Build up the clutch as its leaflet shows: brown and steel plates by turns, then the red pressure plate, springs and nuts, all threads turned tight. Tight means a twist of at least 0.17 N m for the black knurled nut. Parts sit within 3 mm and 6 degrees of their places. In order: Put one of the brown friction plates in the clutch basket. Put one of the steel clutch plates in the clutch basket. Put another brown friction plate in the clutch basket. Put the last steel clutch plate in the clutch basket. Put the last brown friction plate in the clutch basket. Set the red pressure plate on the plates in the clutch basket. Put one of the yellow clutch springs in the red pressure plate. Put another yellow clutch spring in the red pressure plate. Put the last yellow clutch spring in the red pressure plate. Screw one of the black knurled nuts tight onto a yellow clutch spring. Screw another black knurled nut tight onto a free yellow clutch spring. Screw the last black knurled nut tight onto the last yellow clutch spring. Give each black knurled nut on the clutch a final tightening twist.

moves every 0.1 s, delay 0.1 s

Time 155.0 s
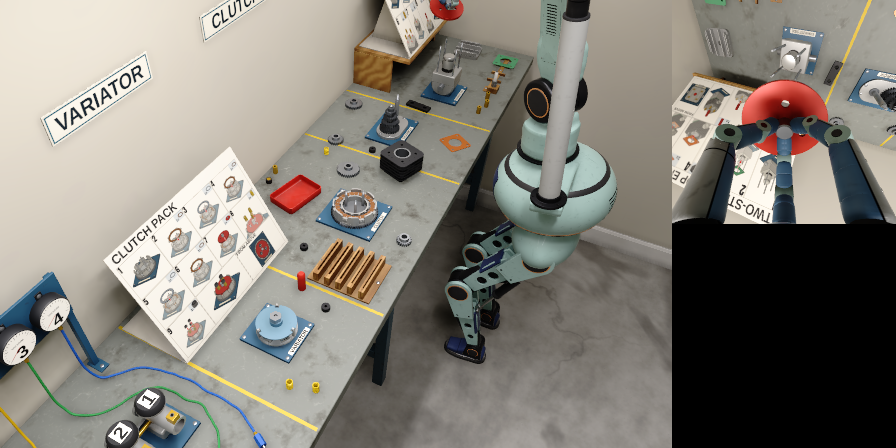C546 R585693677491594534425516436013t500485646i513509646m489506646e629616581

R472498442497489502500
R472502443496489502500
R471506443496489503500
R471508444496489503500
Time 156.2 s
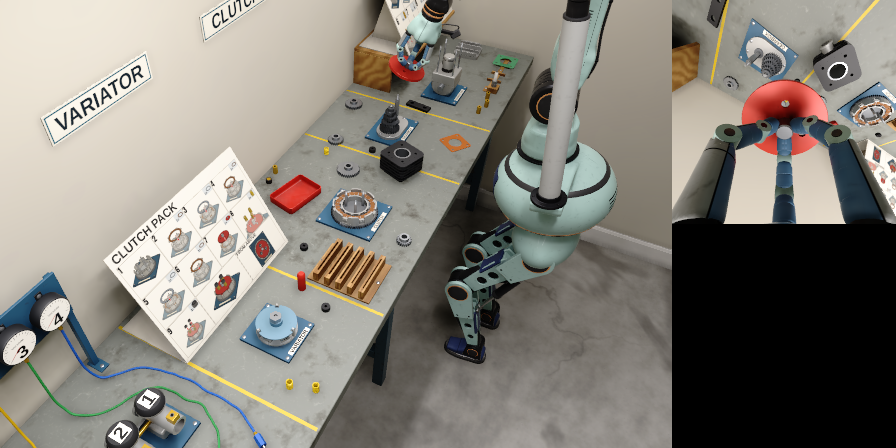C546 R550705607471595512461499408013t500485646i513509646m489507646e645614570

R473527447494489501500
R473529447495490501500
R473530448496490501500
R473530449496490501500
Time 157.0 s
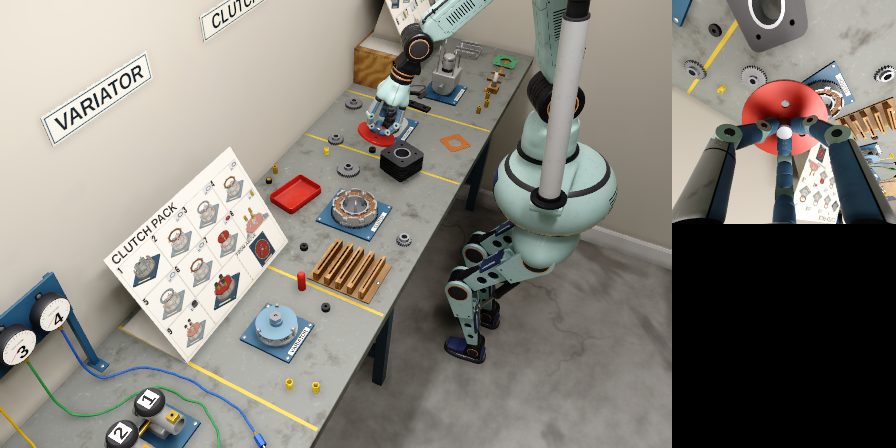C546 R527731560469595492490488401013t500485646i513509646m490507646e618618574

R473534451503492485500
R474533454508493480500
R478529460508494482500
R483524468505495488500
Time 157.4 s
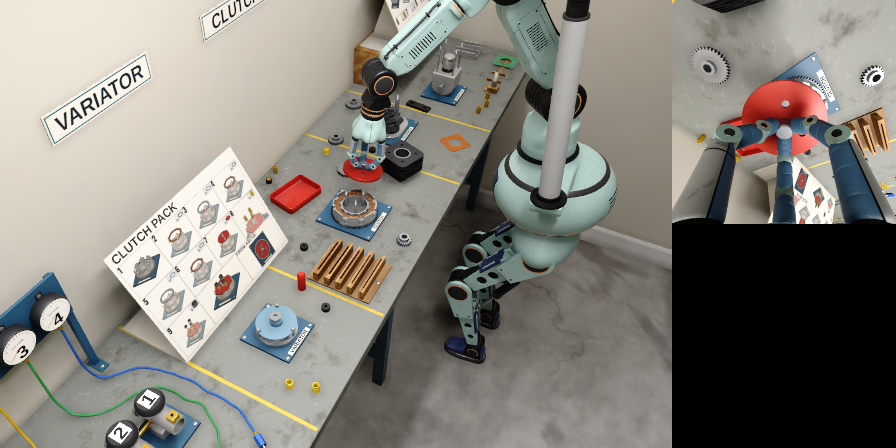C546 R518744542489599495498495400013t500485646i513509646m490507646e592629564

R491517481502497495500
R496512492
R499506499
Rt500525484m529486477
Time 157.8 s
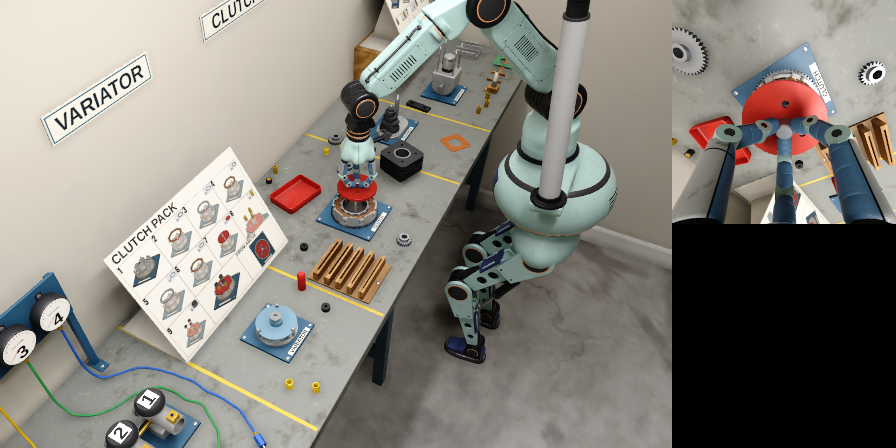C546 R513752533500600500503500400013t500485646i513509646m490507646e581639557

hold
hold
hold
R498501497501499500500
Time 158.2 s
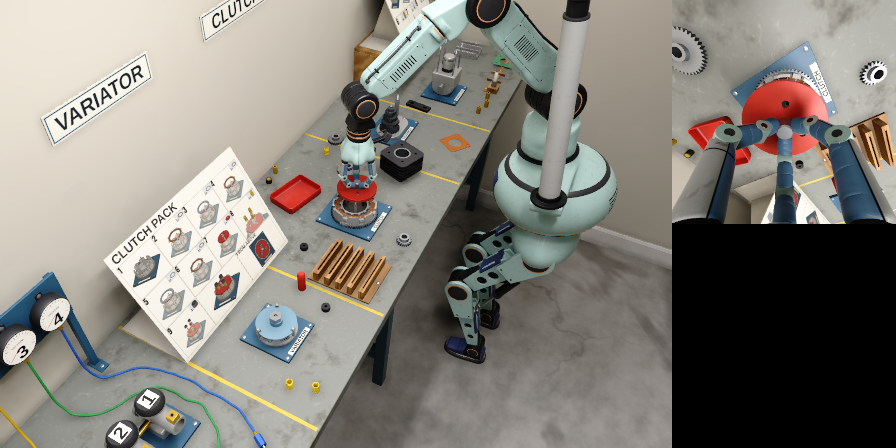C546 R513753533499600500503500400013t500486646i513509646m490507646e581639557

R496502494502499499500
R497504495
R499505498501500500500
R500506500
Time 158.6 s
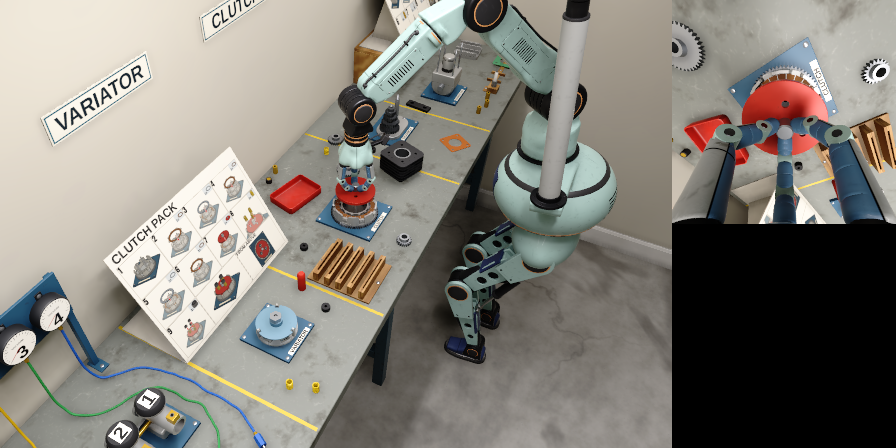C546 R512754531500600502504502400013t500486646i513509646m490507646e579641556

R500506500
R500508500
R500510500
R500511500
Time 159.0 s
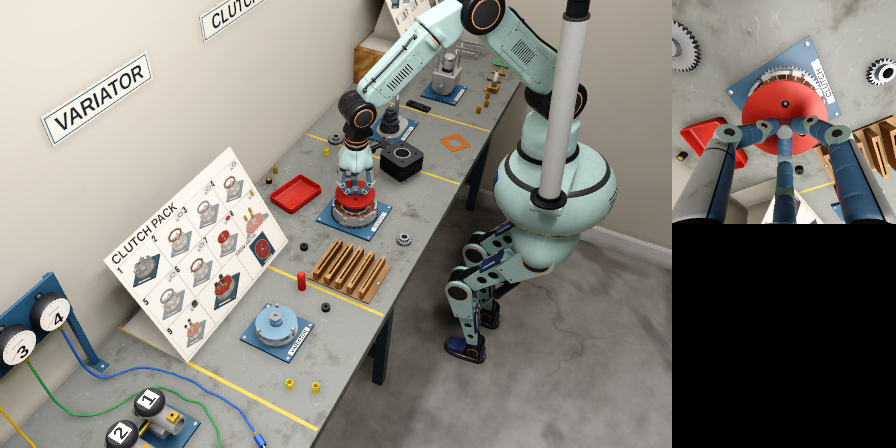C546 R512757531500600502504502400013t500486646i513509646m490507646e578642555

R500512500
R500513500
R501513500
R500510500
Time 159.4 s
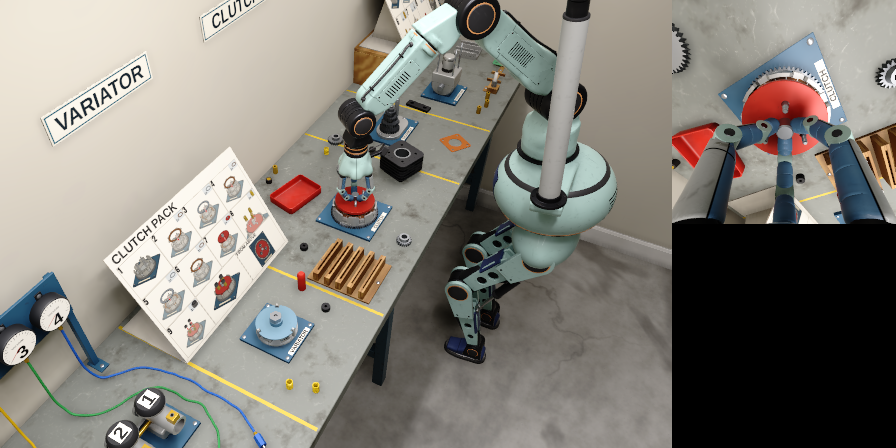C546 R512762531500600502503502400013t500486646i513509646m490507646e576645554

R500507500
R500504500
hold
hold
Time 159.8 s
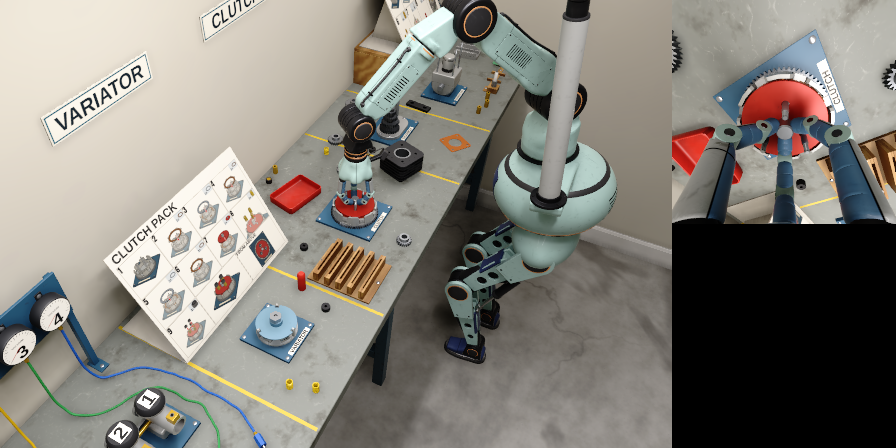C546 R512766531500600502503502400013t500486646i513509646m490507646e574647554

Rm529486478
Rt500519489i476485483m523489485
Rt500507497i491495496m508496496
R500497500t500499500i501500500m499500500
R500490500t500497500i502501500m498501500
R500481501t500495500i504502500m496502500
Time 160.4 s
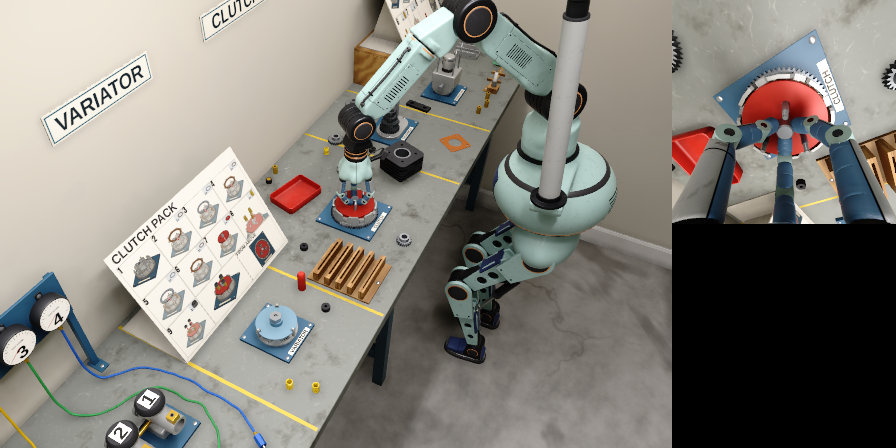C546 R512765531500600502504502400015t500485646i514510647m488508647e574646554

R498470508499502502500t500488499i510505499m488507499
R496462518497503505500t500490500i508504500m489506500
R494463531493505512500i506502500m492504500
R491467540489508519500
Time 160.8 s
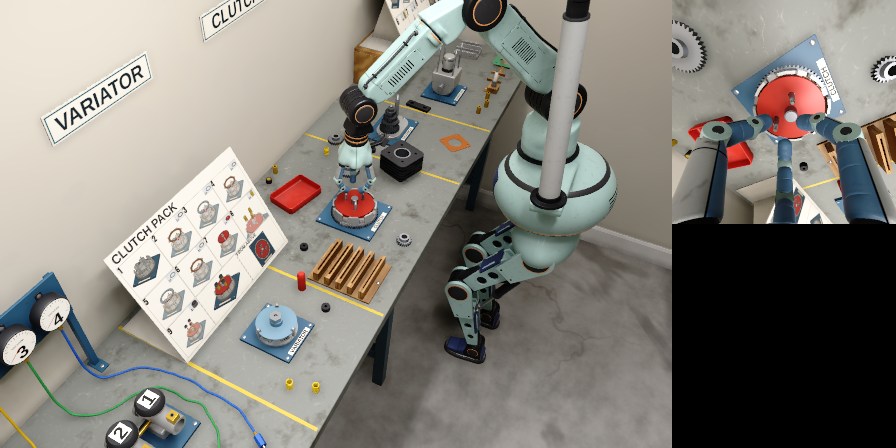C546 R511754535496600500501500400034t500474646i522514646m480513646e580640558

R490471545490509524500t500500501
R489475547494510525500
R488485550498511520500
R485496554501511512500
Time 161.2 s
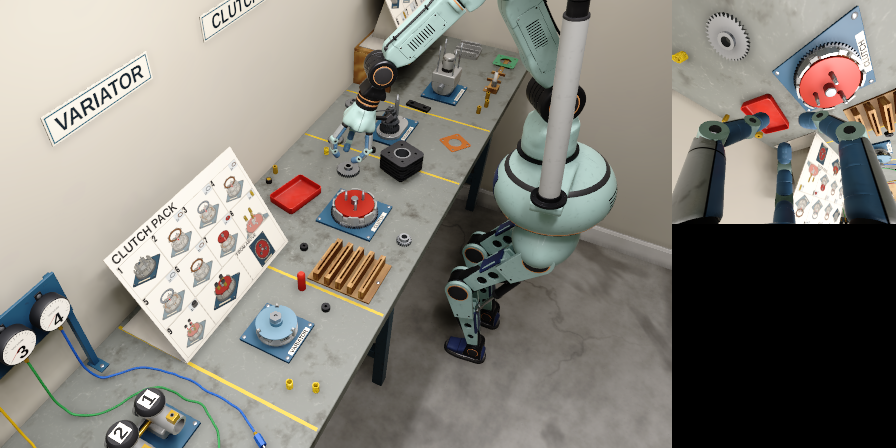C546 R506742551468594490492487401039t500472646i524514646m477514646e595627570

R484511554502510503500
R483524552501510495500
R484532547500510485500
R484536543500509477500
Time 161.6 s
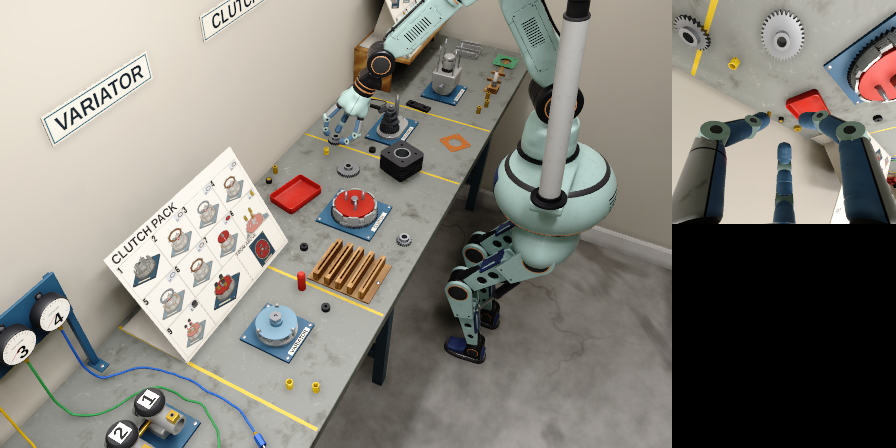C546 R499744576456590497477485404039t500473647i524514646m477514646e592630577

R485537539501508474500
R486537537501507475500
R490533530500505482500
R493530522500504490500
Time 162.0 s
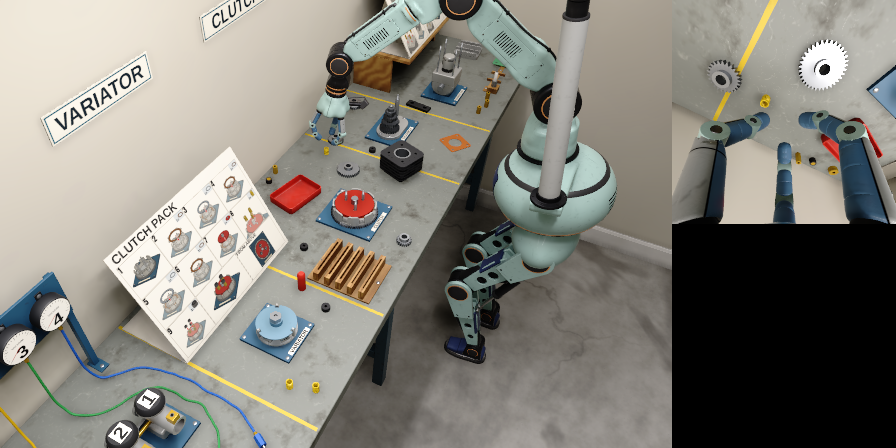C546 R494760594490600500462496407039t500473647i524514646m477514646e572649583

R497521511
R499514504500501499500
R500506500
hold
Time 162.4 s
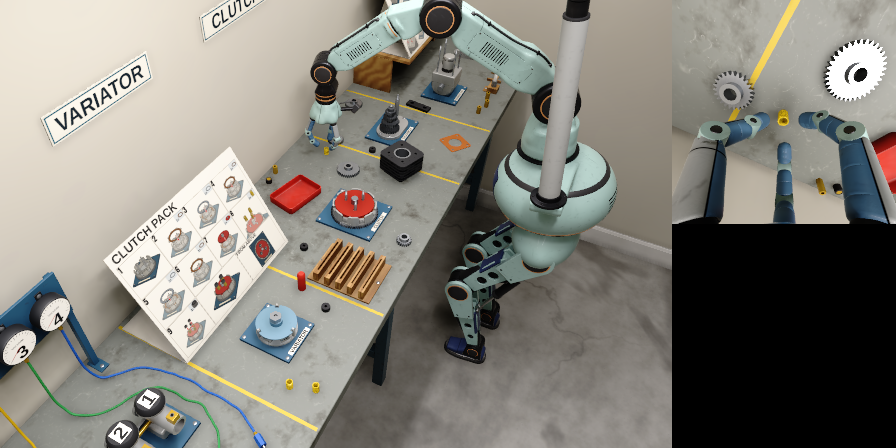C546 R492770600500600500459500409039t500473647i524514646m477514646e565660587

R500500499
hold
hold
hold
R500505501t500505500i496498500m504497500
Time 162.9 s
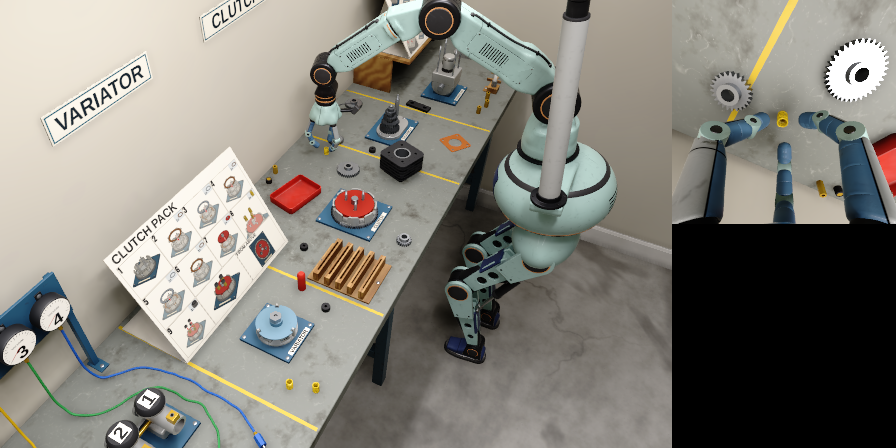C546 R492770600500600500459500409039t500473647i524514646m477514646e565661586

R501509501
R501511501t500505500i496498500
R500509500t500505500i496498500m504497500
R500506500t500505500i496498500m504498500
